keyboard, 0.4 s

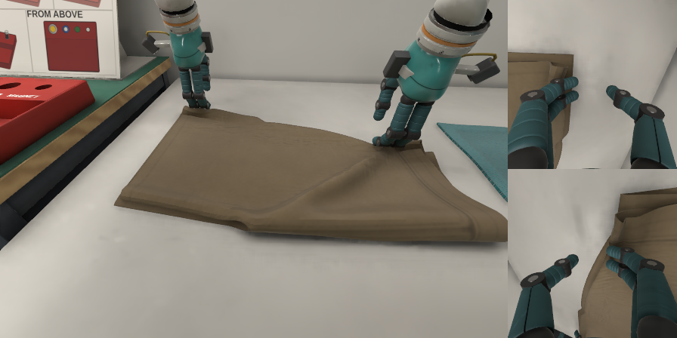R 226 199 354, 2 94 34, -10 34 -94, 40, tips 0 -29 145, 12 28 146, -12 28 147. L -113 202 502, 5 94 33, 8 -33 94, 40, tips 0 29 145, 12 -28 146, -12 -28 146. Base. Head 6 40. Camera 1040, 0 64 76, 100 0 0

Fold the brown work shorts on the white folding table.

R> d2 r31 s1 x1 L> r33 s1
